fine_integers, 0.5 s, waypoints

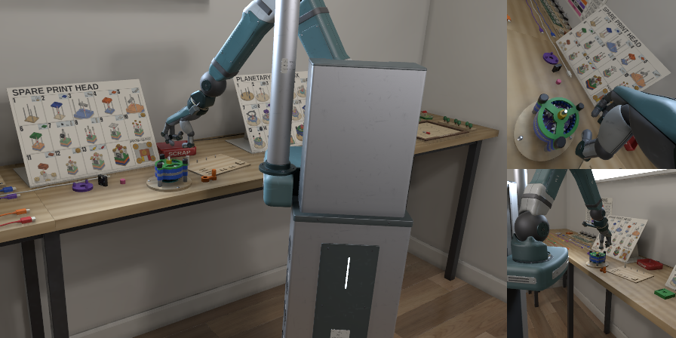R 279 465 103, 0 0 -100, 45 89 0, 18, tips 17 23 106, 17 68 108, 7 44 74. Base. Camera -1191 221 558, 94 1 -33, 2 -100 4
27941,46526,10286,7294,30556,-79,1785,1719,2307,10629,1745,6786,10777,663,4399,7447,0,0,0

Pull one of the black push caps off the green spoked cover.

27879,51375,7780,6646,30718,36,1538,1706,2545,10643,1731,6812,10764,564,4399,7447,11,0,-4
